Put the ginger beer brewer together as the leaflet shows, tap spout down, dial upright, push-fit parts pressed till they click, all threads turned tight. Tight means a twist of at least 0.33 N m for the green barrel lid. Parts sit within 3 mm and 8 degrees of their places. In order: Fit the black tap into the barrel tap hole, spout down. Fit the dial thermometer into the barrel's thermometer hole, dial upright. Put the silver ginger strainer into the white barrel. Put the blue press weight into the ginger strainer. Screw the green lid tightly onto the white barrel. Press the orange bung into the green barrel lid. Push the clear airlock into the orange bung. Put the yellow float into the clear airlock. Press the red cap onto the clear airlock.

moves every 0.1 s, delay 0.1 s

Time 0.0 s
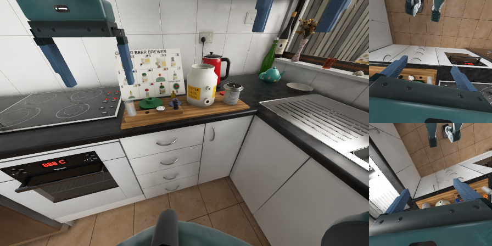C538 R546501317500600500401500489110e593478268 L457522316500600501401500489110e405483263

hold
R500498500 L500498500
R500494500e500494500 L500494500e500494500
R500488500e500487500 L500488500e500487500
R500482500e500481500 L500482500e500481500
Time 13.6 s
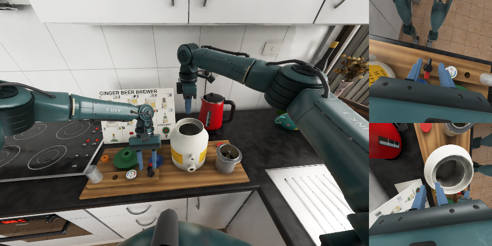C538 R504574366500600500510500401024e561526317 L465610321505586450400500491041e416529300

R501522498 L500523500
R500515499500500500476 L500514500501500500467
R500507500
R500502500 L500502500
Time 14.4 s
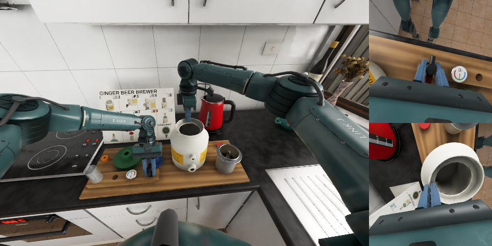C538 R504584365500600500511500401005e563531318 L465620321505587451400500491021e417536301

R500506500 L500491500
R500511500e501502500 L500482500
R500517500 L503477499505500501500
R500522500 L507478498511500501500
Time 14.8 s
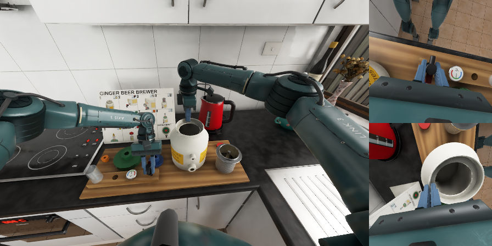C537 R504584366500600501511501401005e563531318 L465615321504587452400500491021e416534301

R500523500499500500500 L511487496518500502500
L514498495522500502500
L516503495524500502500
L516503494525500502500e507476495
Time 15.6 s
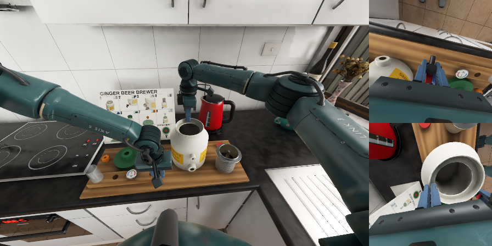C537 R504584366499600502511502401005e563531319 L477612316498599515400499491021e418513297

L517504499525499502500e536501510
L517504500525500502500
L518505501526500502500
L518505501526499502500
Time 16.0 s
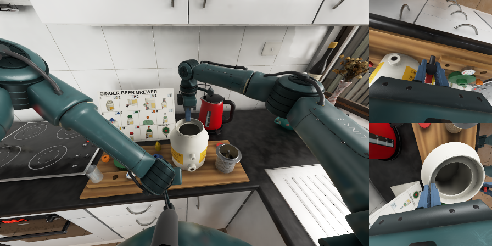C537 R504584366499600502511502401005e563531319 L484613314494586550400499491021e432514301

L518506501525499502500e553530508
L518505501524500502500e544540506
L515504502522500501500e532542504
L512503503517500501500e521538501
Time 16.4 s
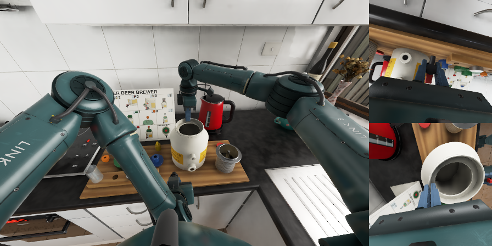C537 R504584366499600502511502401005e563531319 L491615313492565575401499490021e453527305

L507503505510500501500e513522499
L504502507505500501500e507509499
L501502507502500500500
hold
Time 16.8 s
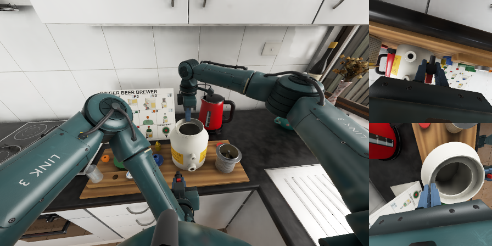C537 R504584366499600502511502401005e563531319 L495616314491550586401500490021e459537305

hold
L500501503
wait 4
R500523500
L499502505
hold
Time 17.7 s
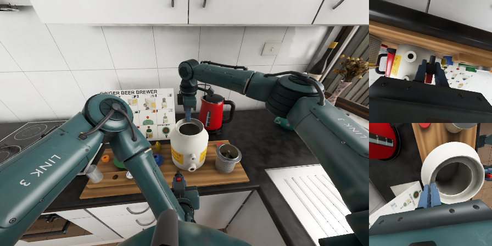C537 R504584366499600501511502401005e563531319 L495616315491550586401500490021e459538305

hold
hold
L508504504
L516508505
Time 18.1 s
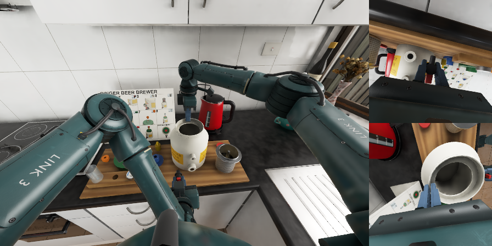C537 R504584366499600501511502401005e563531319 L495616316491550586401500490021e459537305

Re500510501 L524511506e509520498
L527511507500499500500e507525498
L524510507e509519497
L519509506e507515497
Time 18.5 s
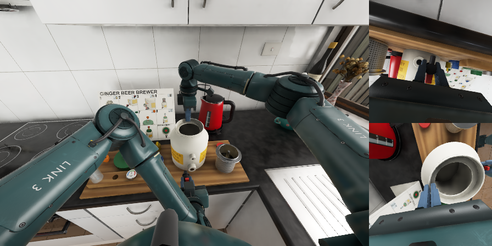C537 R504584366499600502511502401005e563532319 L504619317490550586401500489021e463544304

L512506505e500513499
L506504504e497510500
L501502507e496502501
L499501511e496499501
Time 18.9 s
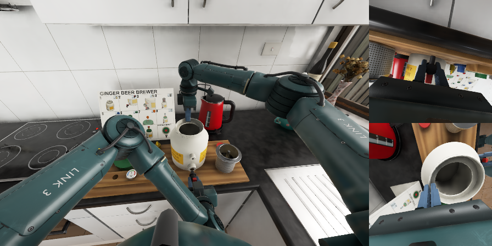C537 R504584366499600502511502401005e563532319 L510622318490550586401500488021e464550303

L498501513
L499501512
L499501509
hold
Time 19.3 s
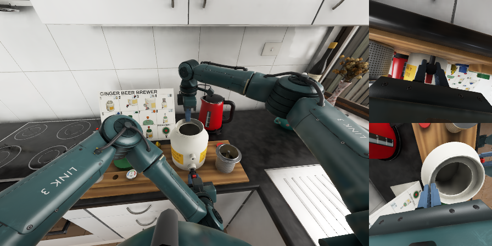C537 R504584366499600502511502401005e563532319 L510622322490550586401500489021e463550304

hold
hold
R500525500 L499502507
R500527500 L498502512499501501500
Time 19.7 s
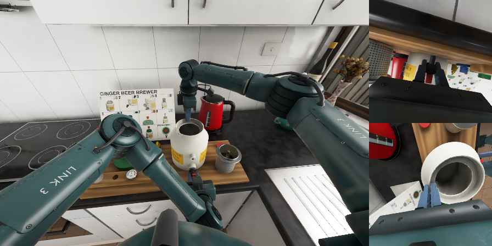C537 R504584366499600502511502401005e563532319 L509622323490550586401500489021e462549304

R500528500 L498503515
L497503519
L497503525
L496503527
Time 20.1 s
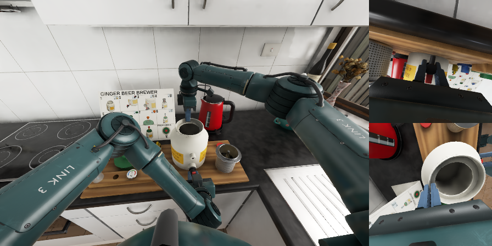C537 R504584368499600503511504401005e563532319 L509622326491550586401499490021e462548305

L496503525500500500500
L496503522
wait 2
L497503513
L499503505
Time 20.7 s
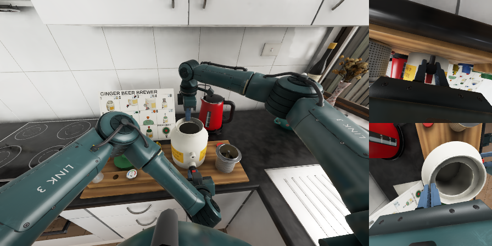C537 R504584368498600505511505401005e563532319 L509622327490550586401499489021e461548305

L500502499499500500500
L500502496499501500515
L501502496
L501502498
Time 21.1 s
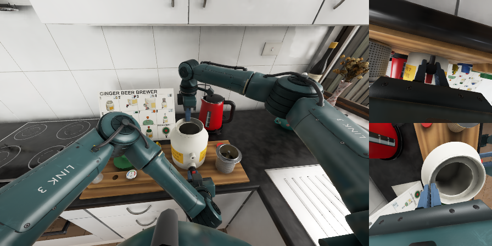C537 R504584367499600502511503401005e563532319 L509622325490550586401499489022e462548304

hold
L500499501
L501488496
L500476491499500500500
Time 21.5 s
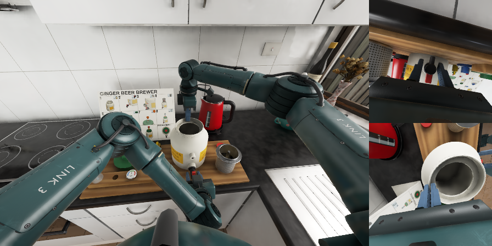C537 R504584367499600503511503401005e563532319 L509622324491551586401499490036e462548304

L494467488495499500500
Re501513501 L487466489490499499527e472475506
L475475493483500499500e452477506
L464488498476500498500
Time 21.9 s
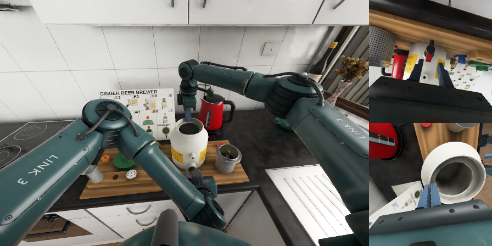C537 R504584367499600503511503401005e563532319 L507609318491557582401499489039e456539306

L460493500473500497500
L460494500473499497500
L460494500473499497500
L460494500472500497500
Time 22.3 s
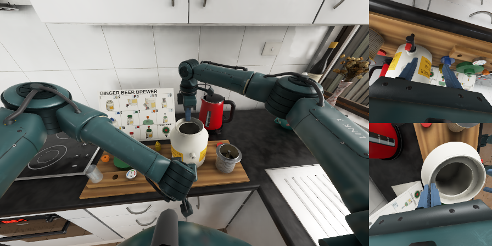C537 R504584367499600503511503401005e563532319 L491604317493583556401499490063e428531304

L461496501472500497500
L463497503473500497500
L463499504473499497500
L463501505472500498500
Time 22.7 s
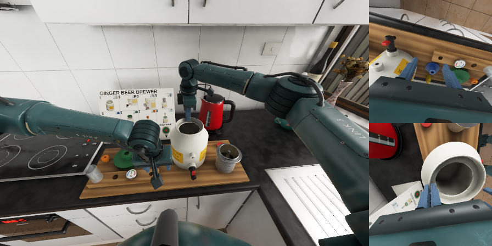C537 R504584367499600503511503401005e563532319 L475601317498598519401500490063e404529295

L464503506472500498500
L465503507473500497500
L465504507473500497500
L466505508474500498500
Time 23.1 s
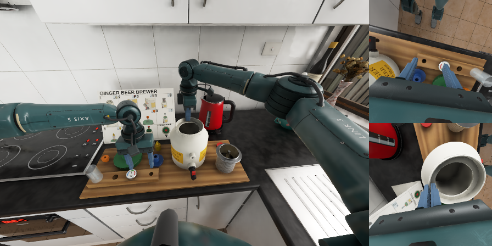C537 R504584367499600503511503401005e563532319 L459601318503598479401500489063e396534290

L471510509480500498500
L478515509487500499500
L486515507
L493511505
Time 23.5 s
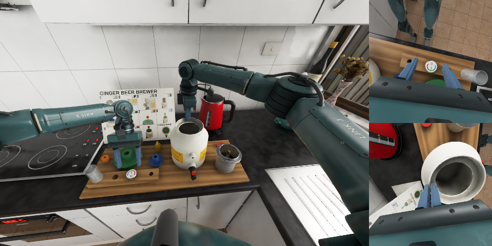C537 R504584367499600503511503401005e563532319 L447604321506587451401501489063e397540292

hold
hold
hold
L498513501500501500500
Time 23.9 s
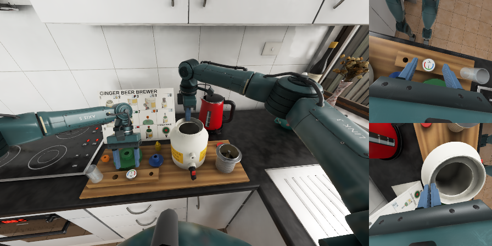C537 R504584367499600503511503401005e563532319 L445607322506586450401500489063e398542292

L497525500
L498533500e504512502
L499532501
L499525502
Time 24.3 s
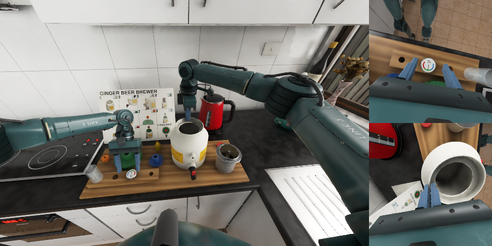C537 R504584367499600503511503401005e563532319 L444616322505587450401500490063e398546292

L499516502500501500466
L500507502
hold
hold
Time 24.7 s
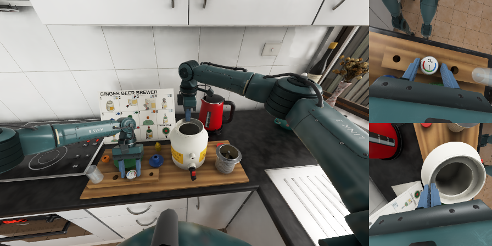C537 R504585367499600503511503401005e563532319 L444623322505587450400500491049e400549293

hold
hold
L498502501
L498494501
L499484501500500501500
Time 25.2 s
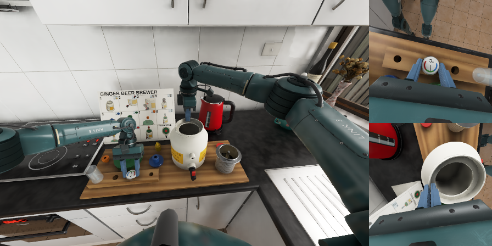C537 R504585367499600503511503401005e563532319 L444623322505587450400501491042e400549293

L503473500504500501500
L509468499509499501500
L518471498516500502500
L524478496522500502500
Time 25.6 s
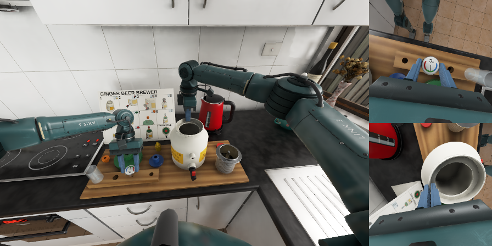C537 R504585367499600503511503401005e563532319 L447611321504591460401500490044e396543291

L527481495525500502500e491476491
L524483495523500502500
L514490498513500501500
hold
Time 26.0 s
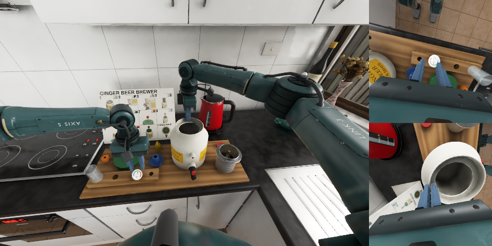C537 R504584367499600503511503401005e563532319 L457602318500600492400499490029e393533288

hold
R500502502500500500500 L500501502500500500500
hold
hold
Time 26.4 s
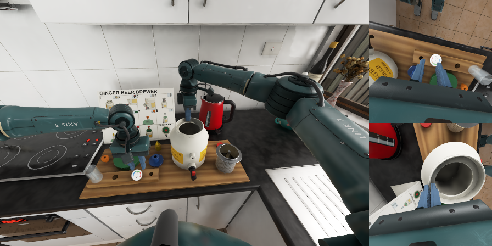C538 R504584367499600502511503401005e563532318 L458602318500600494400500490029e393532286

hold
hold
L499502501499495504528
L499503503499489508500
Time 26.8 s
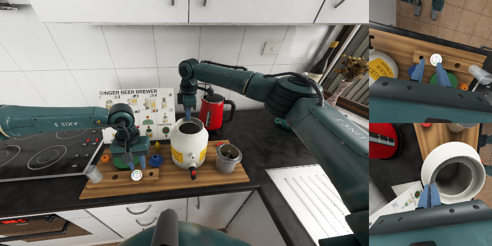C538 R504584367499600502511502401005e563532318 L458602318500600494401499489029e393532286

L499503504499484511500
L498503504499481513500
L498503505499480514500
L498504504499480514500
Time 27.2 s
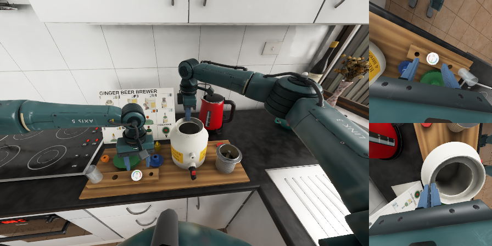C538 R504584367499600502511502401005e563532318 L457603319485598490408482466057e399530291

L498504503499483511500
L498504503500487508500
L498504502500492506500
L498504501500496503500
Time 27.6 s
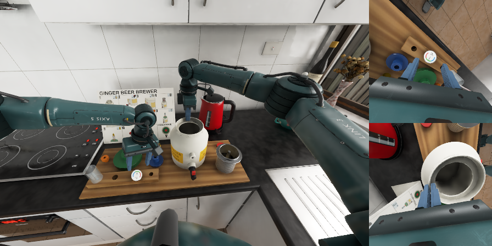C538 R504584367499600502511502401005e563532318 L456604321473595484422469446057e407530296

L498503501
L498503500500500500500
hold
L500501500
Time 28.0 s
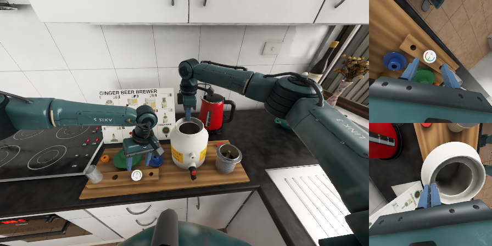C538 R504584367499600502511502401005e563532318 L455605321472595483424468444057e408531296

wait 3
L500500500
L500500498
hold
L500500499
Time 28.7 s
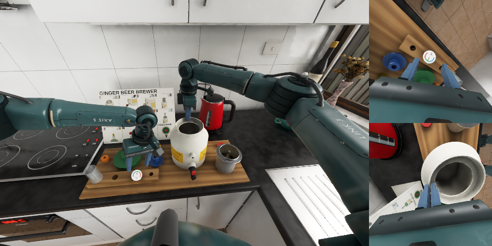C538 R504584367499600502511502401005e563532318 L455605320472595483423468445057e407531296

hold
hold
L498507499
L496514498
L493521497e498508500
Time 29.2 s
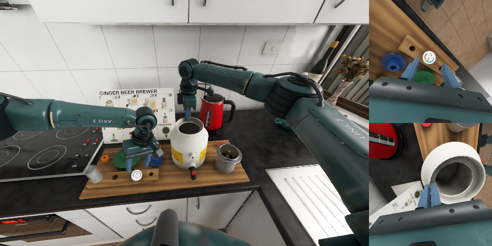C538 R504584367499600502511502401005e563532318 L455607320472595483423468444057e407531296

L493524497500499499500e496509499
L493522497
L495518498
L497512499
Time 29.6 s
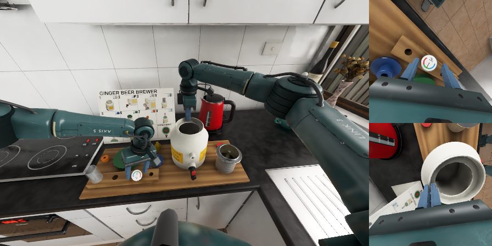C538 R504584367499600502511502401005e563532318 L452616319473595483424468444057e406535296

L498508499500500500472
L499504499
hold
hold
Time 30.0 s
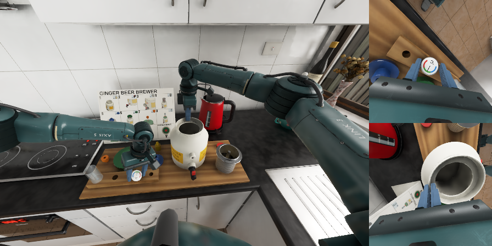C538 R504584367499600502511502401005e563532318 L451619318473595483424468444043e405537296

hold
hold
L500498500
L500491500
L501482501501500500500
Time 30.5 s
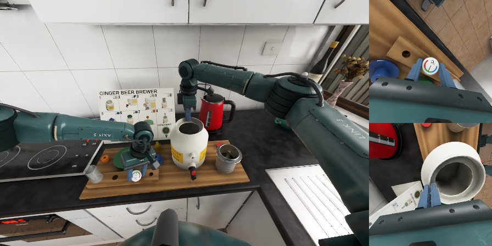C538 R504584367499600502511502401005e563532318 L451619318473595483424468444041e405537296

L504475500504501499500
L510472499508503498500
L517476498515505497500
L523483498520506496500
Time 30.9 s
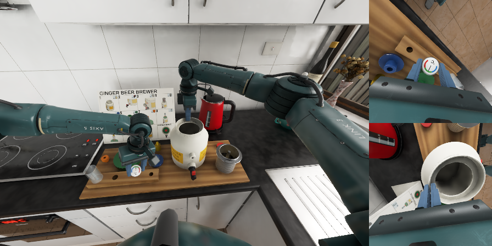C538 R504584367499600502511502401005e563532318 L454608318474596493421475443041e403531294

L526487498522507495500
L527488498523508494500
L527489498523508495500e509488503
L527490498523507495500
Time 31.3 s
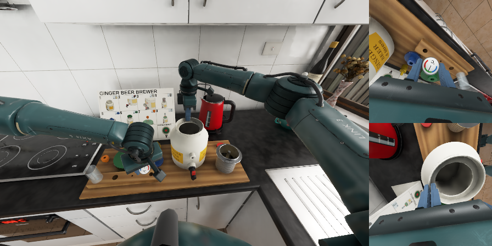C538 R504584367499600502511502401005e563532318 L465602317482595528415499448041e404526293

L528493498523507495500
L528495499522508495500
L529498500522508495500
L530501500523507495500
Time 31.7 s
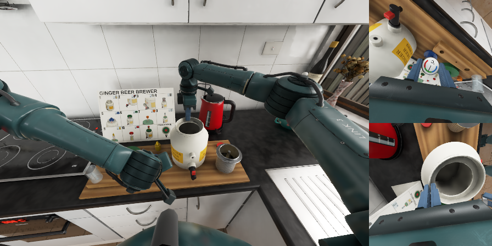C538 R504584367499600502511502401005e563532318 L475599316492583556411519459041e412524297

L530504500523507494500
L530504500523508494500
L526503501519506496500
L521503501515505497500e537509506
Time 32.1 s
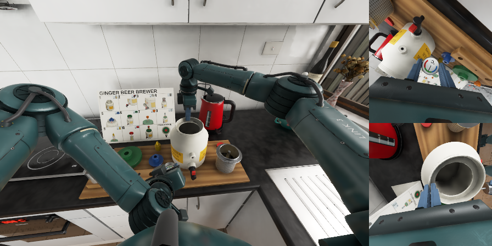C538 R504584367499600502511502401005e563532318 L489601316507557582409538481041e427532304

L514502503510503498500e528500503
L508501506505502498500e517494500
L502501505502501499500
L500500503
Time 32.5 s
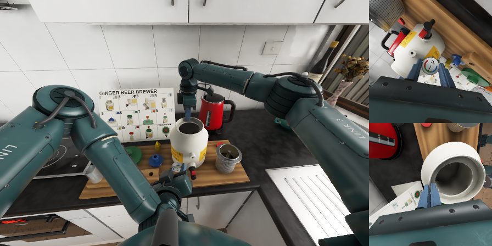C538 R504584367499600502511502401005e563532318 L495601318512546588410543490041e439533305

hold
L500500501
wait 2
R500506501
R500510501
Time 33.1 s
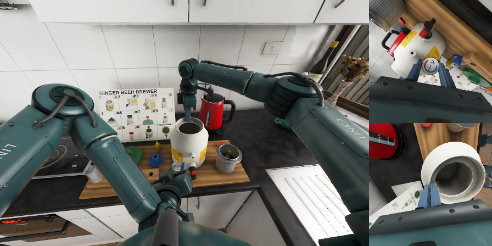C538 R504584367499600502511502401005e563532318 L495601318512545588410542490041e439533305

R500515501
R500519501
hold
R500520501
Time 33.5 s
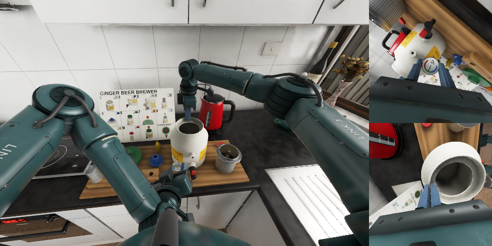C537 R504584367498600503511503401005e563533319 L495601318512545588410542490041e439533306

hold
hold
L508501504499499501500
L516501505498499502500
L524501506496498503500
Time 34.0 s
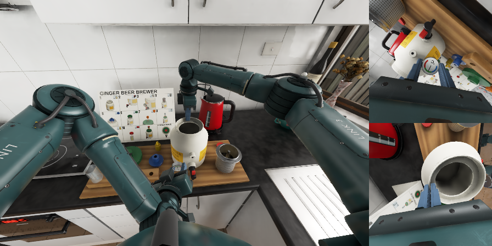C537 R504584368498600503511503401005e563533319 L496601319511545588410542490041e440533306

L527501507496498503500
L525501506496499502500
L519501505497499502500
L512501504
